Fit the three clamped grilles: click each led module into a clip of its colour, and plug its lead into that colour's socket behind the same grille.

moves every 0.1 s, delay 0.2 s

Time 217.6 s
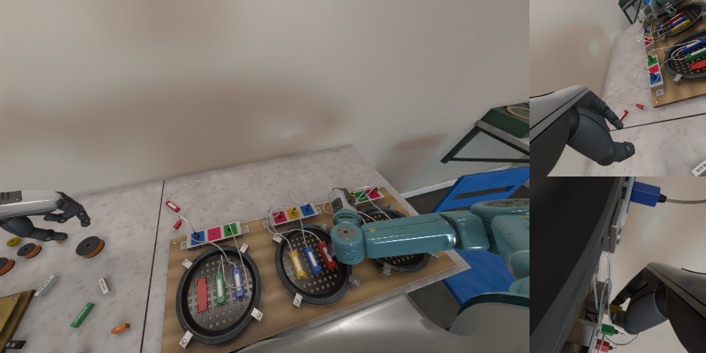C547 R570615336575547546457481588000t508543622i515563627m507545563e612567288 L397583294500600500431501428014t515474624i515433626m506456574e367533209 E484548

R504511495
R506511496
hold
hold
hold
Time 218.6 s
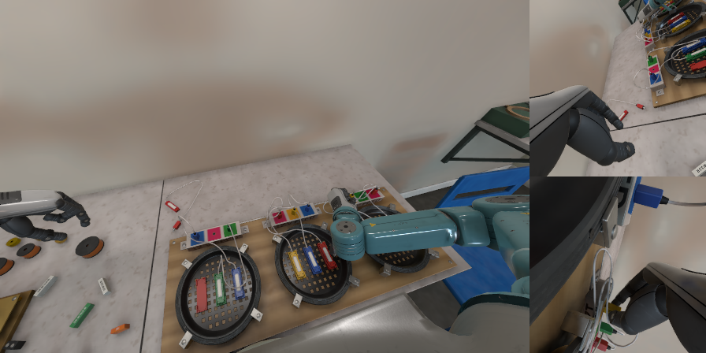C547 R571614335578546541456495590000t513540623i515563626m507544566e611565289 L397582294500600500431500428014t515474624i515433626m506456574e367532208 E484548

Rt501491501i500503499m499500502
Rt501495500m499500502
Rm500500502
Ri500499500m500500502
Ri500498500m500500502
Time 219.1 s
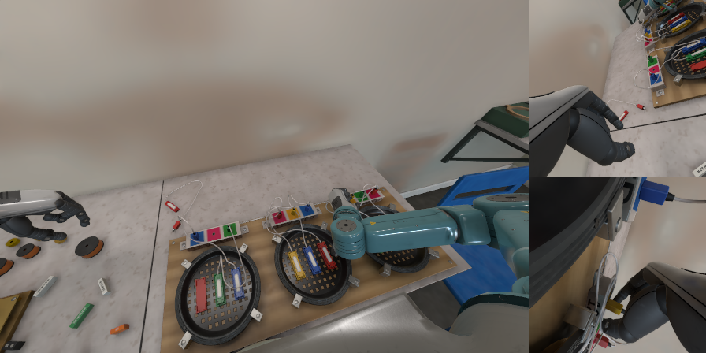C547 R572614335579546540456496590016t515525624i515569625m506543571e611565289 L396582294500600500431500428014t515474624i515433626m506456574e367532208 E484548

Rt500499501m500500502
Rt500500501i500497500m500500502
hold
Rt500501500i500497500
Rt500501500
Ri500497500
R496497497 L502503504
R489490494499500501500t500501500 L506508512500499500500
R485485494497501504500i500496499 L511513521500497500500
R486483495492502509500 L514518528500496500500
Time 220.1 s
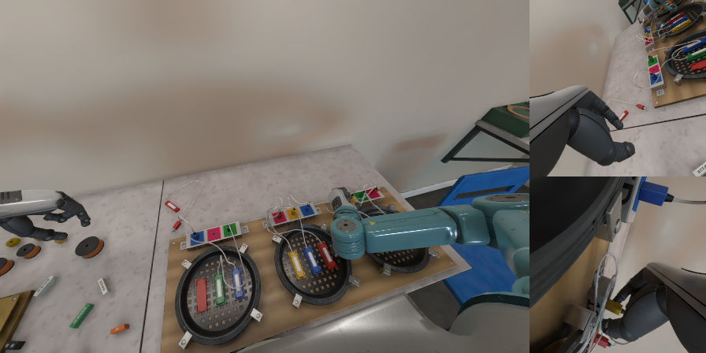C547 R570613334579546540456496590015t515526625i515569626m506543574e610566290 L397583295500600500431500428014t515474624i515433626m506456574e367533211 E484548

R489483499490503513500i500499500 L517521534500496500500
R491482503491504516500i500501500 L519522537500496501500
R492481507492505517500 L519524537500496501500e507504541
R494480512493505517500i500501500 L519524538500495500500e510504541
R495481512494504517500 L518525537501495500500
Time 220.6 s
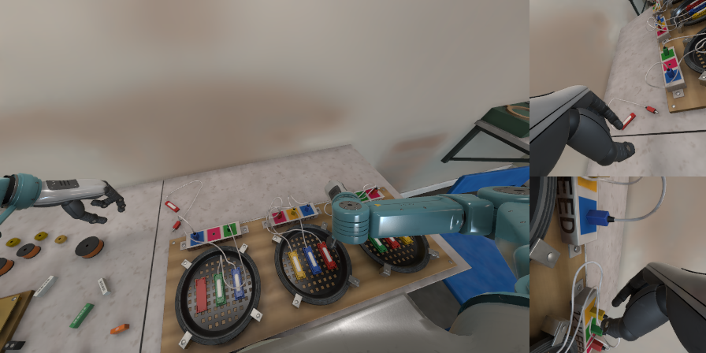C547 R563605333569567528461500592013t515527625i515566625m506543574e612560291 L406594312500600499436499423014t515474624i515433626m506456574e368535230 E484548

R496481510494504517500 L518528536501495500500
R497482506494504517500 L516531532501496500500
R497482503494504517500 L514533527501496500500
R497483501495504517500 L510531520501496500500
R496483501495504518500 L506527514
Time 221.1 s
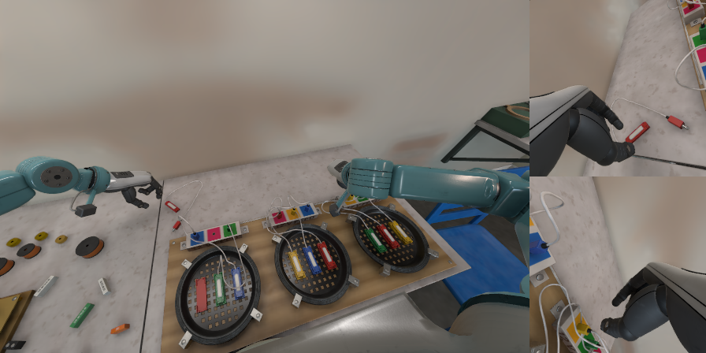C547 R560595337545588515469500595013t515527625i515566625m506543574e618551289 L415609331500600500442500418014t515474624i515433626m506456574e376542249 E484548

R496484502495505518500 L503519508
R495484505495505517500
R495484507496504517500 L500502500500499501500
R495485508497504518500
R497489506497503514500 L500500500500500500500
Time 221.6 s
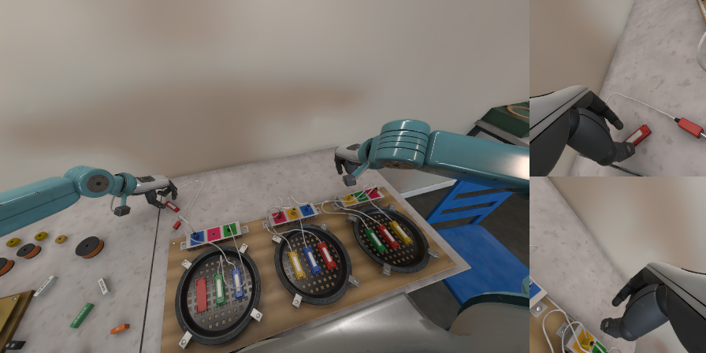C547 R556586339512599503478500597013t515527625i515566625m506543574e623543284 L418619336500600500445500416014t515474624i515433626m506456574e380546254 E484548

R499495503 L500499500
R499498501
L500500500
hold
L500503500
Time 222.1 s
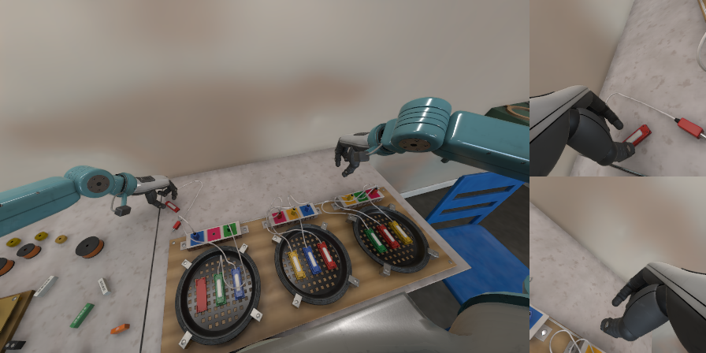C547 R555583340500600500480500598013t515527625i515566625m506543574e624540282 L418619336500600500445500416014t515474624i515433626m506456574e380546254 E484548

L500509500e502501503
L501513500
L501513500
L500510500500499500500
L499505500
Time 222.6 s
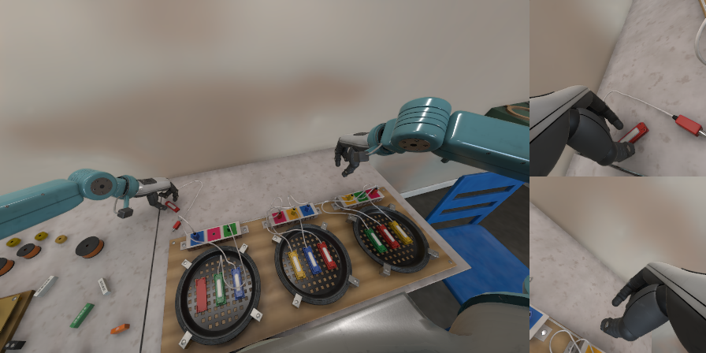C547 R555583340500600500480500598013t515527625i515566625m506543574e624540282 L418623336500600500445500416014t515474624i515433626m506456574e381548255 E484548

Lt500494500i500505500
hold
Lt500494500i500506500
L499502499t500495500i501507500
Lt500495500i501507500
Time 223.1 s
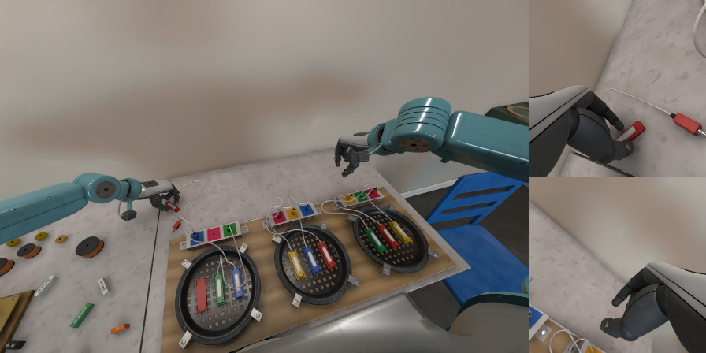C547 R555583340500600500480500598013t515527625i515566625m506543574e624540282 L418624337500600500446501416007t515468625i515436626m506456574e381548255 E484548

L499503499t500499499i500504499
Lt501495498i501507497m500500499
Lt501491497i502510496m500500497
Lt501488496i502511496
Lm500500497
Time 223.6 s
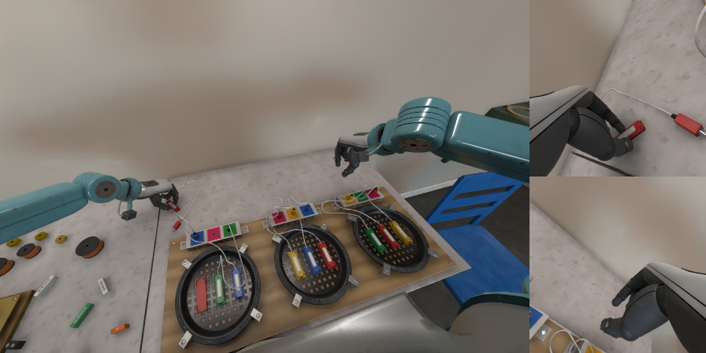C547 R555583340500600500480500598013t515527625i515566625m506543574e624540282 L418624337500600500446501416005t515468624i515439626m506456574e381548255 E484548

Lt501489497m500500497
L501496497500501500500m500500497
L503484494500502500500
L505469491500504501500t501489497m500500497
L508459488499508501500
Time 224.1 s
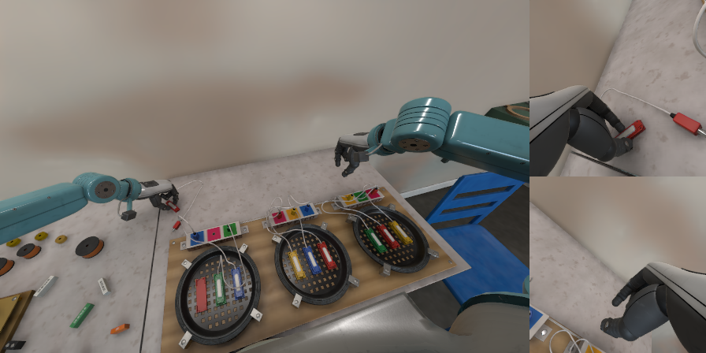C547 R555583340500600500480500598013t515527625i515566625m506543574e624540282 L418623336500600500445500416004t515467624i516440625m506456569e380547254 E484548

L512456482499511500500e490478489
L516457476499511500500m500500497
L520465469499512500500
L525474462500512500500
L528485457500512499500m500499498
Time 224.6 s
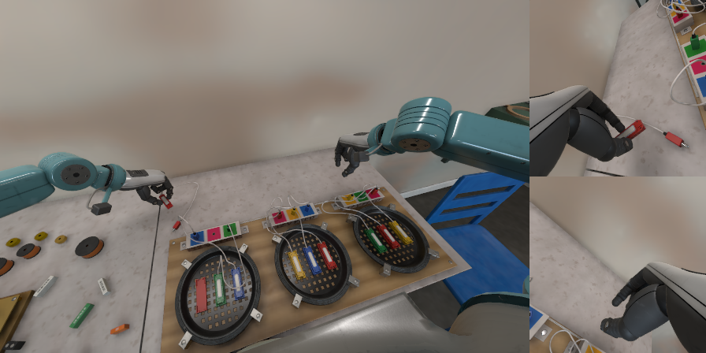C547 R555582340500600500480500598013t515527625i515566625m506543574e624540282 L426600324499600500431499428004t515467624i516440625m507456565e374537247 E484548

L529494455499512499500
L529499455499512500500e496497489
L530500455499512500500e496496490
L530501455499512500500e496500491
L529502454499511499500e498503493
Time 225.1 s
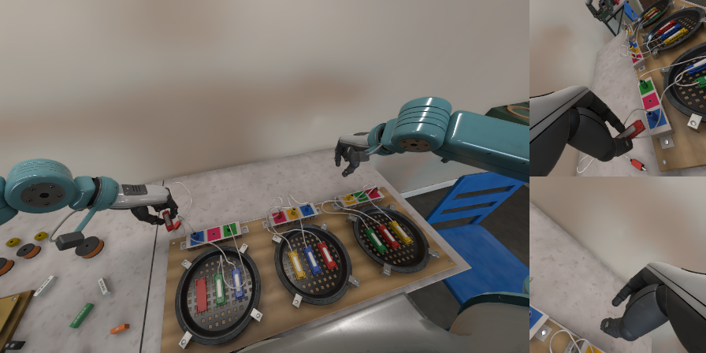C547 R555582340500600500480500598013t515527625i515566625m506543574e624540282 L440596303499600500418499443004t515467624i516440625m507455563e371534239 E484548

L528507456499511499500e499504497
L527515459500512500500
L525524464500512500500
L520533471499511500500
L514535478499509500500
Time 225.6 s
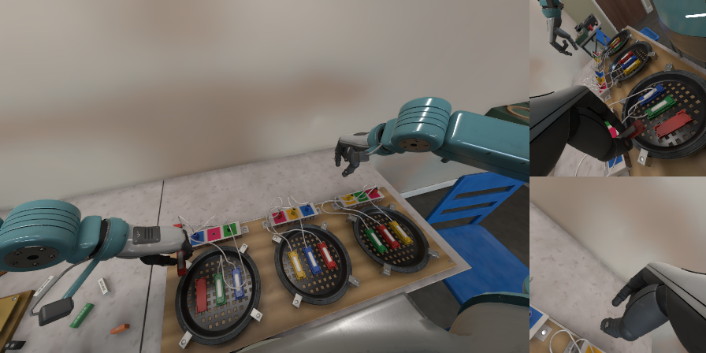C547 R555583340500600500480500598013t515527625i515566625m506543574e624540282 L455600279499600501407499463004t515467624i516440625m507455563e371539238 E484548

L509531484500506499500
L506521490500503499500
L502510496500501500500
hold
hold
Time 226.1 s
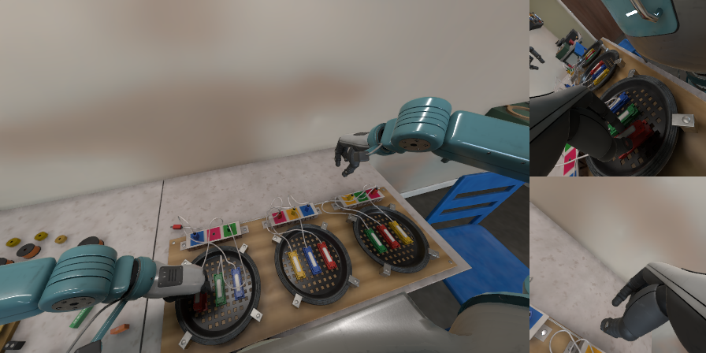C547 R555582340500600500480500598013t515527625i515566625m506543574e624540282 L461615270500600500403500474004t515467624i516440625m507455563e373547240 E484548

hold
hold
L500503501500497500500
L500506502500494500500
L500507501500495500500
L500506500
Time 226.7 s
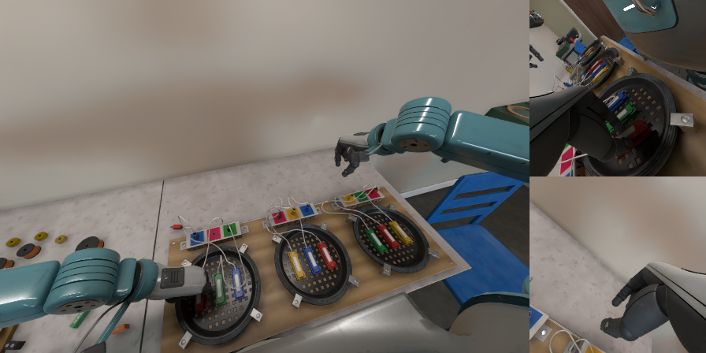C547 R555583340500600500480500598013t515527625i515566625m506543574e624540282 L461616271499600500405499470004t515467624i516440625m507455563e373548240 E484548

L500505500
L500504500
L500503500
hold
hold
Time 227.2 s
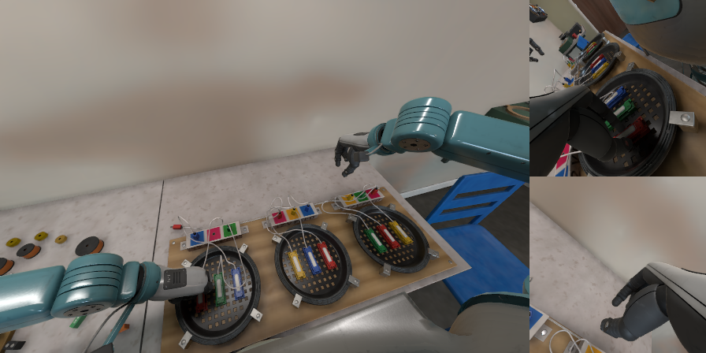C547 R555583340500600500480500598013t515527625i515566625m506543574e624540282 L461619271499600500405500468004t515467624i516440625m507455563e373550240 E484548

R500501500500500501500 L500502500t502485495i502513496
L500504500t504475490i504523490m500500501
R500500500 L500507500t505467484i506531484
L500509499t505467484i506531484
L499512499m500500499
L499514499t504467485i506531484
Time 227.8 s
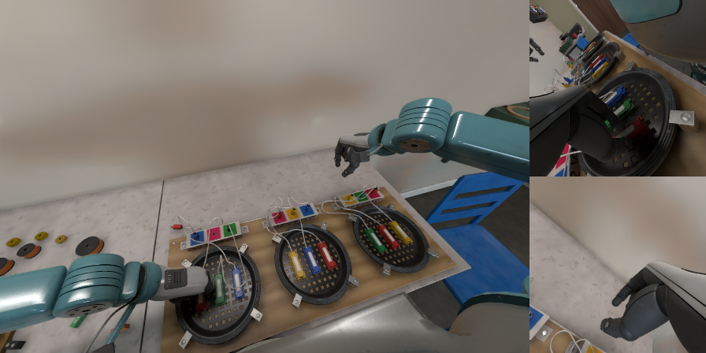C547 R555583340499600500480500598013t515527625i515566625m506543574e625540282 L461619271500600501405500468003t515466624i516441625m507455564e373550240 E484548

Lt504467485
hold
hold
hold
L498507499t502482494i503516494
L498501499498500502500t500499500i500501500e502497505
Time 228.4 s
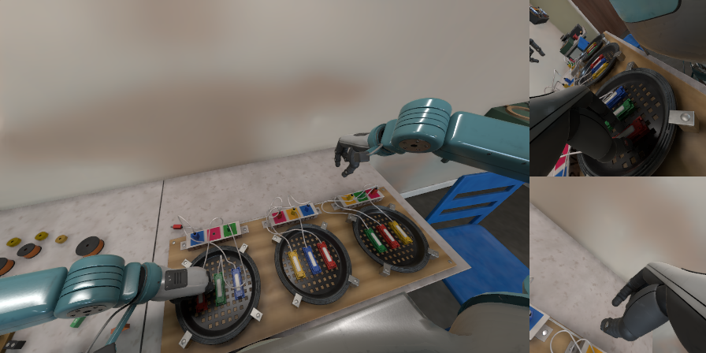C547 R555583340499600500480500598013t515527625i515566625m506543574e625540282 L461620271500600501405501468004t515467624i516442624m507455563e373551240 E484548

L499500500t500501500i500499500
L500500500t500502500
Lt500502499i500499499
Lt500503500
Lt500505500i500495500m500501504
